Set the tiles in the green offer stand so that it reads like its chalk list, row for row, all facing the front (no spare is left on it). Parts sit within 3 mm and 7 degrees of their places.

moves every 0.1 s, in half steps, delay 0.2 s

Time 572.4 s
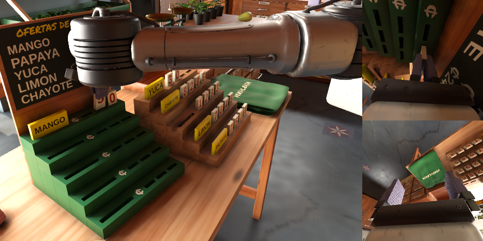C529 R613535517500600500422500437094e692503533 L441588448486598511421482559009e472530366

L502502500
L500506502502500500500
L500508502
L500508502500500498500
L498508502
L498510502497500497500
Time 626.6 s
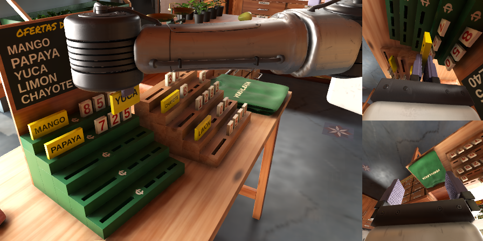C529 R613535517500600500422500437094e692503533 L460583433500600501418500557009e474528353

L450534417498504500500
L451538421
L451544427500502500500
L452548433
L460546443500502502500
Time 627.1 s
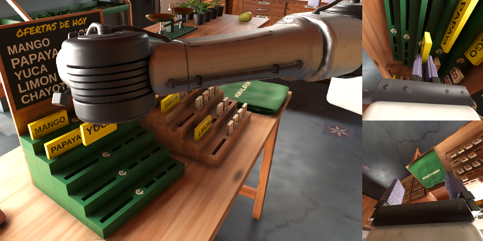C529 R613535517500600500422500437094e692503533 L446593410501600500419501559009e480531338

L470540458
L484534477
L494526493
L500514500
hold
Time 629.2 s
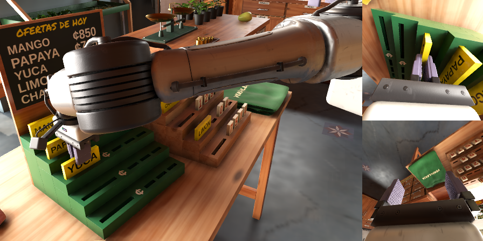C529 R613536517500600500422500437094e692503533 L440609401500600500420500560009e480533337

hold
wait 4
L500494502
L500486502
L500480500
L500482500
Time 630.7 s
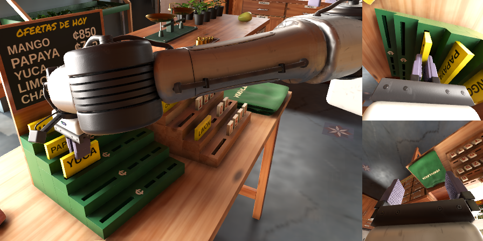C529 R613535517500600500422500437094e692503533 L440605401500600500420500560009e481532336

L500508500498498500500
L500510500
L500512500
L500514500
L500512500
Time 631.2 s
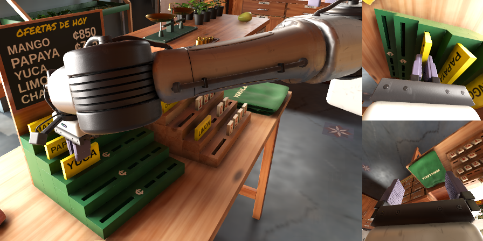C529 R613535517500600500422500437094e692503533 L440607401500600499419501559009e480533336

L500510502
L500510502
hold
L500500502
hold
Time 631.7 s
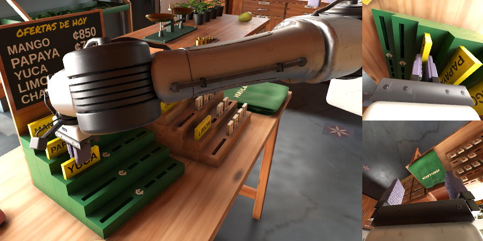C529 R613536517500600500422500437094e692503533 L440609401500600499420501559009e480533337

hold
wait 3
L500492502
L500486500
L500482500
L500482500
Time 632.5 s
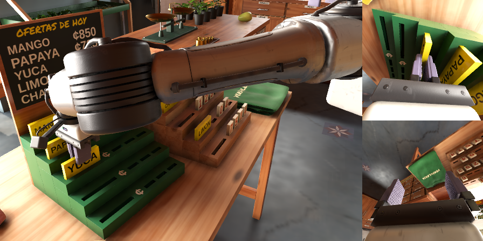C529 R613535517500600500422500437094e692503533 L440608401500600498419501559009e480533336

hold
hold
L500500500
hold
hold
L500500498502502502500
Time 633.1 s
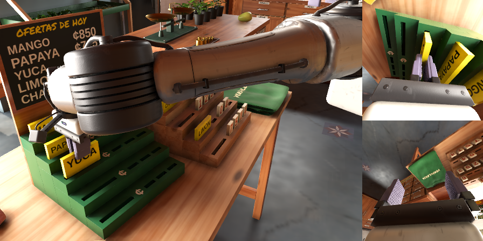C529 R613535517500600500422500437094e692503533 L440605401500600499419500559009e481532336

L500502498504502501500
L500506498
L500510500
L500510500
L500510500
L500512500
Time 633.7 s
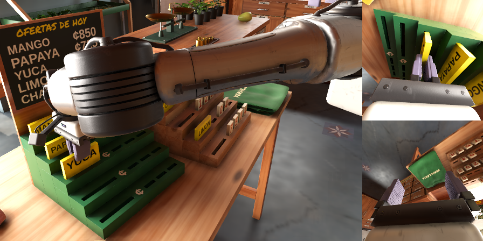C529 R613535517500600500422500437094e692503533 L440607401499600501420499560009e481533335

L500512500
hold
hold
L500500500500500500513
hold
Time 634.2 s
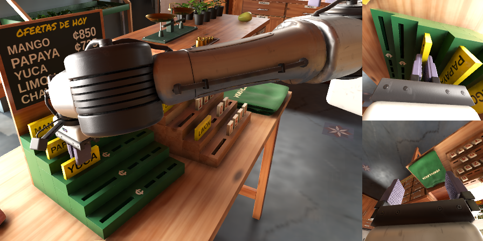C529 R613535517500600500422500437094e692503533 L440609401499600501420499560009e481533336

hold
hold
hold
hold
hold
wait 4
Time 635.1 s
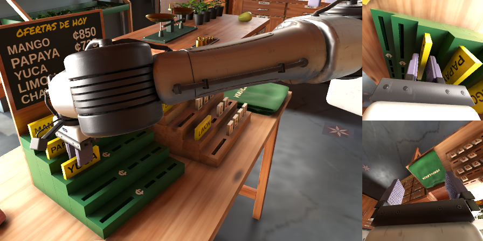C529 R613535517500600500422500437094e692503533 L440609401499600501420499560022e481533336

hold
L500478500
L504456507
L518450535500498500500
L536452568500496500500
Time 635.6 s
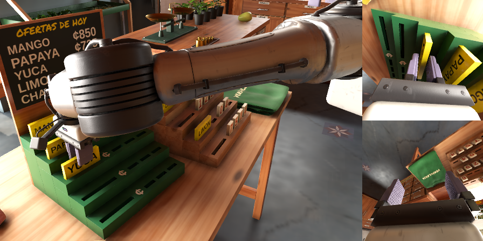C529 R613535517500600500422500437094e692503533 L440606401499600501420499560022e481532335

L544458584500496500500
L546462586500496500500
L547466588500496500500e478490558
L547472590500496498500e478488566
L546478592500496498500e480492574
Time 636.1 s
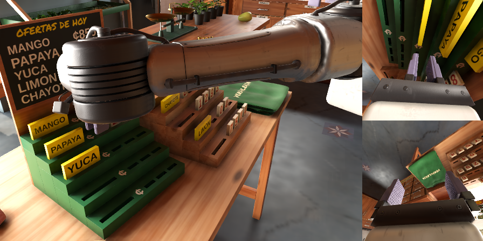C529 R613535517500600500422500437094e692503533 L450594420499600501418498557022e476531346

L546482592500496500500e482492576
L547484592500496500500
L547486592500496500500
L546488592500496500500
L546486592500496498500
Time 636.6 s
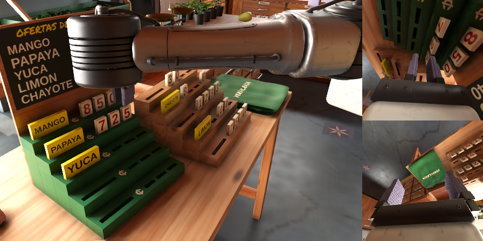C529 R613535517500600500422500437094e692503533 L463588446499600500416499554022e472529368

L548484594500496498500
L547482592502496500500e508492590
L547480592e513488591
L545478590500498500500e518488590
L546480592500496500500e523494593
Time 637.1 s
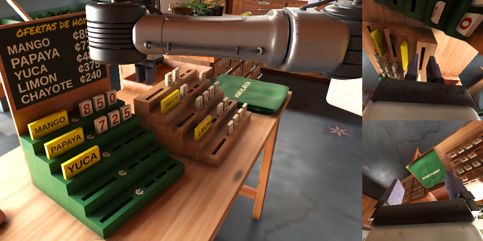C529 R613535517500600500422500437094e692503533 L475584471500600500414500550022e473527392

L547482592500496500500e531492589
L547484592500496500500
L544486586
L540488577502498500500
L533498562
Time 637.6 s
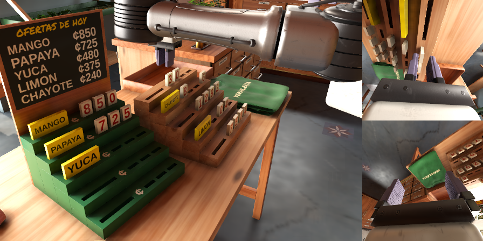C529 R613535517500600500422500437094e692504532 L488579496500600499412500548022e482525418

L519508537500498500500
L508516517
L501514504
L500506500
hold
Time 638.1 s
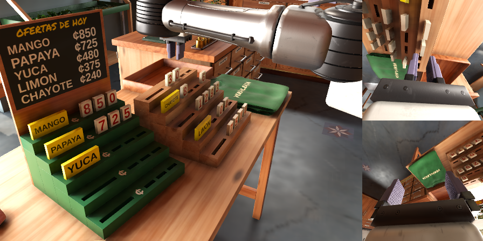C529 R613535517500600500422500437094e692504532 L494580508500600500411500546022e487527427

hold
L500524500502500502500
L500548500
L502556498
L500550500500500500478
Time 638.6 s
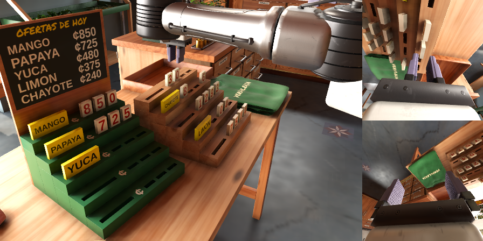C529 R613535517500600500422500437094e692504532 L494585508499600501411499546022e487530427

L498532500
L500516500
hold
hold
hold
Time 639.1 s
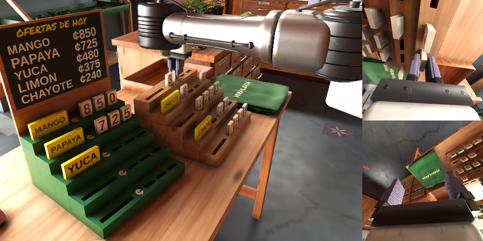C529 R613535517500600500422500437094e692504532 L494593508500600501411499546010e487535427

hold
hold
L500476500
L500448498
Re500500500 L495422489500502500500e491454486
L492410475500504500500e484448473
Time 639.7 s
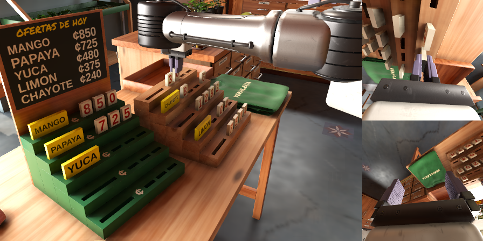C529 R613535517500600500422500437094e692504532 L494587508499600501411499546009e487532427

L484424446500504500500e470460447
L476452419500506498500e460474423
L470482402498506498500e458486407
L466506397498506498500e461504402
L467518399500506500500e467508401
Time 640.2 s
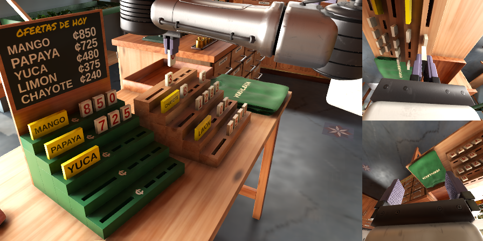C529 R613536517500600500422500437094e692504533 L489571491500600501414499550009e478523410

L467528401498506500500e474514403
L468536403498506500500e481516406
L468542405500506498500e487516405
L468552411500506498500
L467558417500506500500
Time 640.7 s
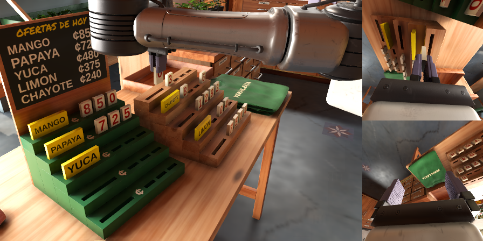C529 R613536517500600500422500437094e692504533 L480579464500600501417500555009e472526383

L467566426498504500500
L466570432498504500500
L473566445500504500500
L481558459
L489544478500502500500
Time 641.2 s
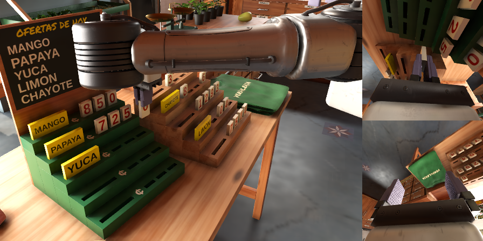C529 R613535517500600500422500437094e692504532 L472597444500600500419500559009e472533364

L494530493
L498516500
hold
hold
hold
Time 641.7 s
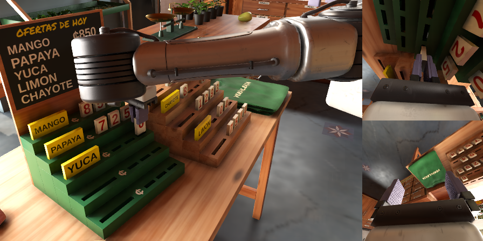C529 R613535517500600500422500437094e692504533 L470604441500600500420500560009e473536363

L502500500
L502506500502498502500
L500510500
L500512500
L500512500
L500510500
L500510500
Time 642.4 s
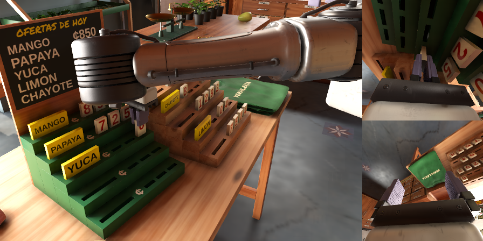C529 R613535517500600500422500437094e692504533 L470606441500600501419499559009e473537363

L500512500
L500510500e499496504
hold
hold
hold
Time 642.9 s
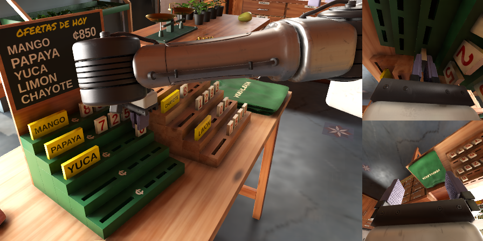C529 R613535517500600500422500437094e692504533 L470609441499600501419499559009e473537363

L500500500500500500513
hold
hold
hold
hold
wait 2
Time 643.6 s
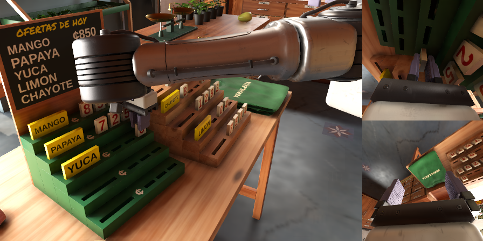C529 R613535517500600500422500437094e692504533 L470609441499600501419499559022e473537363

hold
hold
hold
hold
hold
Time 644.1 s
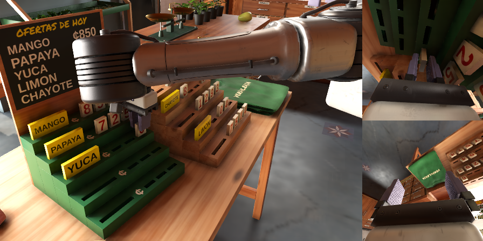C529 R613535517500600500422500437094e692504533 L470609441500600501419499559022e473537363

L500478500
L503454503500498500500
L513436520500494500500
L526430541500490500500
L541440563500490500500
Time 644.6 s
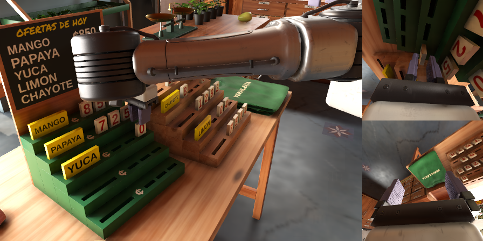C529 R613536517500600500422500437094e692504532 L471600443499600501418499557022e473534363

Re502500500 L550454575500492498500e496482575
L555466580500494498500e499484586
L555474582498494500500e502486590
L554480584500494500500
L554486586500494500500
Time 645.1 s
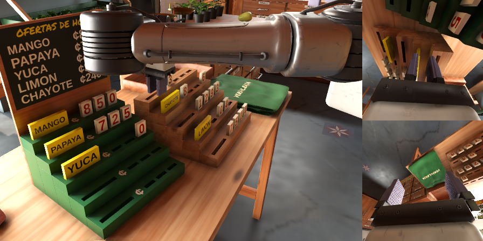C529 R613535517500600500422500437094e692504532 L484588463500600500414500551022e472530383

L552490587500494500500
L550492585500496500500
L543496570500498500500
L535502556500498500500
L522512534e514502536
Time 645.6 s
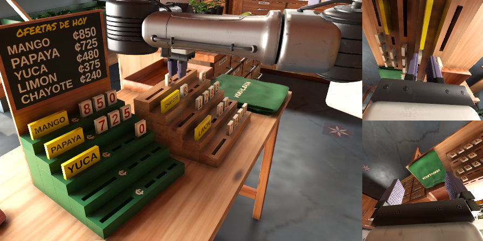C529 R613535517500600500422500437094e692504532 L498585486500600500412500547022e477530407

L509518514
L500512502
hold
L500500500
hold
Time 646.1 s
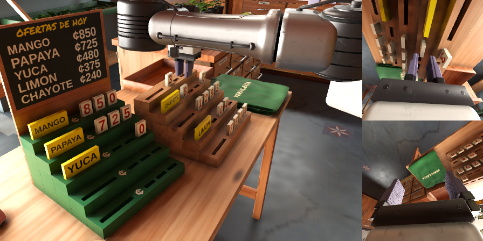C529 R613535517500600500422500437094e692504532 L501588490500600500412500547022e479531412

L500504500
L500524500
L500546500502498500500
L502554500
L500550500500500500478
L500532500
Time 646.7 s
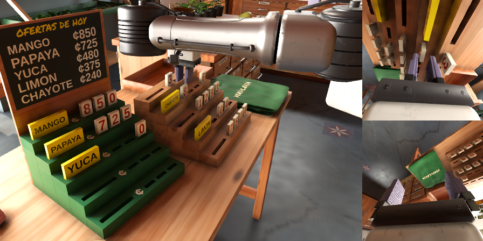C529 R613535517500600500422500437094e692504532 L501596490500600501411500546022e479536413

L500514500
hold
L500502500
hold
hold
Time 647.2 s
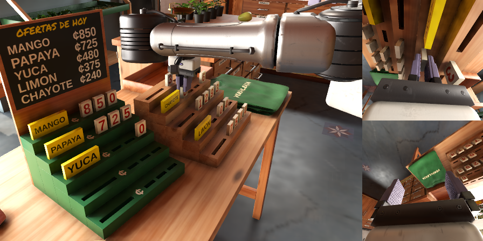C529 R613535517500600500422500437094e692504532 L501601490500600500411500546010e480538413

hold
hold
L500478500
L498450498e494466493
L491424490500504500500
L482412475500510500500
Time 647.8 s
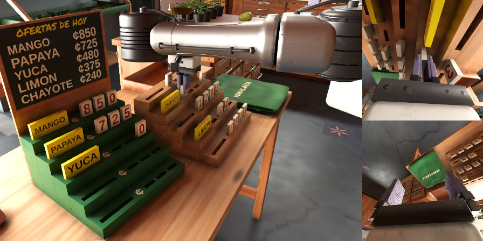C529 R613536517500600500422500437094e692504532 L501596490500600501411500546009e479535413

L469424452500510500500
L453446431498508498500
L444470416498508498500
L443484412500506500500e479488406
Re502498502 L443496412500506500500
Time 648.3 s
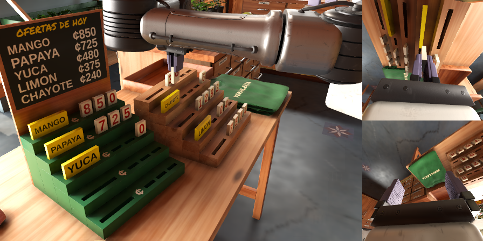C529 R613535517500600500422500437094e692504532 L491578476500600500415500553009e474527396

L441506413e491500406
L443518410498504500500
L444518414500504500500
L444532416500504500500
L446542418500504500500
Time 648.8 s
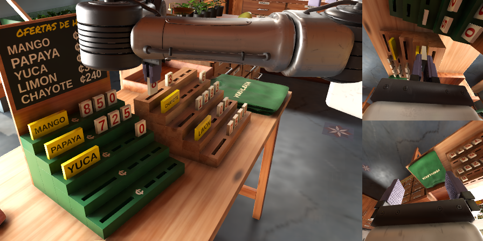C529 R613535517500600500422500437094e692504532 L475580451500600500418500557009e472528370

L453556427498504500500
L459564437
L475568461500502500500e506514472
L487566480
L495550495
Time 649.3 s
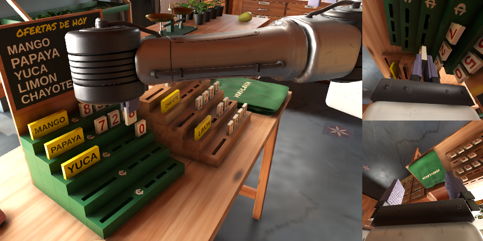C529 R613535517500600500422500437094e692504532 L464596433501600500420501560009e474533354

L498532500
L500514500
L500504500
hold
hold
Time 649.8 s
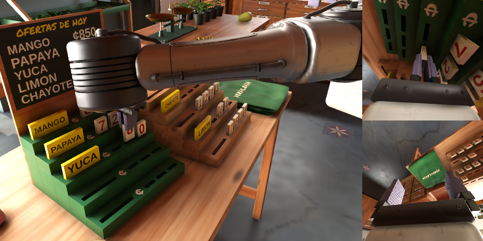C529 R613535517500600500422500437094e692504532 L463604432500600500420500560009e474535354

L500502500
L500506500500500502500
L500510500
L502512502
L500512502
L500510500502500500500
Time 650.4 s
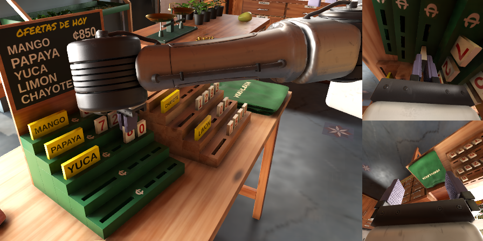C529 R613535517500600500422500437094e692504532 L463606432499600500420499560009e474536355

L500510500
L500512500
L500510500
hold
hold
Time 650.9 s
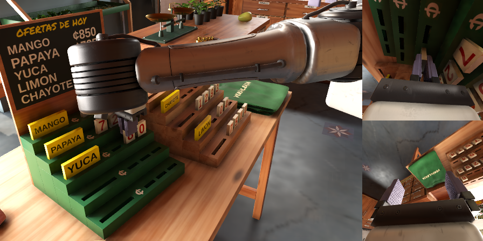C529 R613535517500600500422500437094e692504532 L463609432500600501420499560009e474537355

L500502500500500500513
hold
hold
hold
hold
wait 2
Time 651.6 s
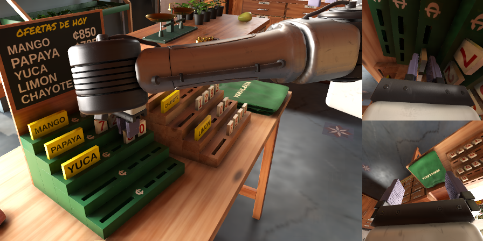C529 R613535517500600500422500437094e692504532 L463609432500600501420499560022e474537355

hold
hold
hold
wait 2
L500474500
L507448503500498500500
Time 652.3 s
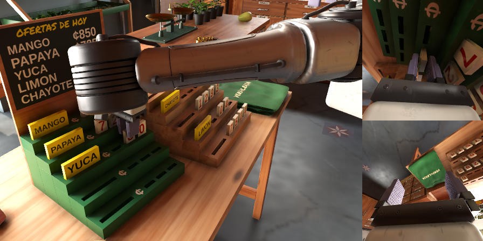C529 R613535517500600500422500437094e692504532 L463609432500600501420499560022e474537355

L529436512500496500500
L559438524500494500500
L581460539500494500500e493482530
L590486551498494498500
L589498560498494498500
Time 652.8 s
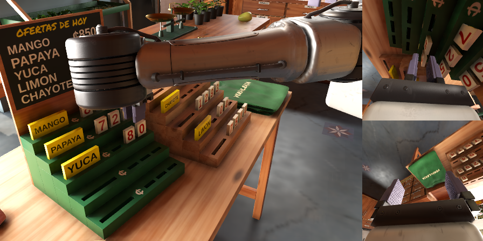C529 R613535517500600500422500437094e692504533 L472595436499600501418499557022e474532357

L589500566500494500500
L584500571500494500500
L579502576500494498500e499500597
L575504579500494498500
L575504579500496500500
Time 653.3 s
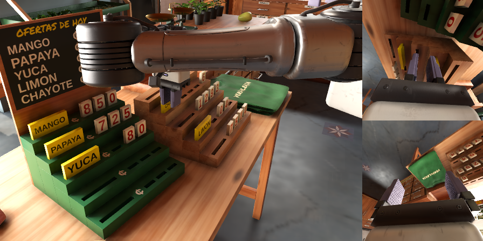C529 R613536517500600500422500437094e692504533 L496595454499600500415500552022e472533380

L577510577502496500500
L575514577502496500500
L573516578
L573514578500498500500e541510601
L573514580e546510596
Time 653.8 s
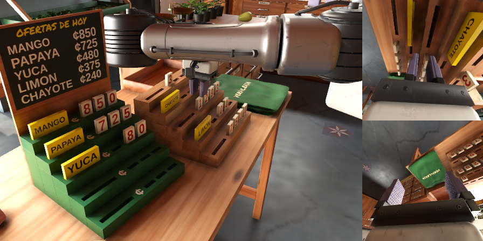C529 R613535517500600500422500437094e692504532 L517597476500600500412500548022e478537409

L571514578500498500500e551514591
L563512568e548512575
L551510554502498500500e542512558
L530516532e526512533
L513522513
